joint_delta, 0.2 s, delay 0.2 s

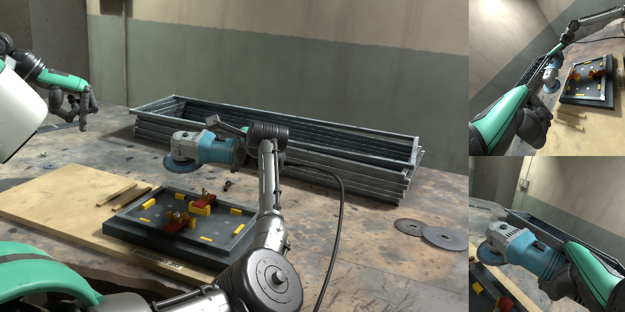R joints 97 16 -51 63 69 -50 8, 780 25 130, 19 44 -88, 81 44 40, 19, tips 17 29 121, 20 69 123, 4 58 121, -12 64 120, -27 69 109. L joints 137 83 -88 111 107 -63 -4, 561 278 204, 19 -14 -97, -79 56 -24, 0, tips 21 -44 80, 18 -45 124, 6 -44 74, -10 -40 66, -23 -38 60. Torso joints 75. Base. Camera 6 -509 500, 77 53 -35, 59 -80 7

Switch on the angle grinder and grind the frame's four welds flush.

R498504507504510498503485t504533486i501481495m500501500r500500500l500498500 L500503500504500500501500t500500500i499498500m500500500r500500500l500500500 B500500500
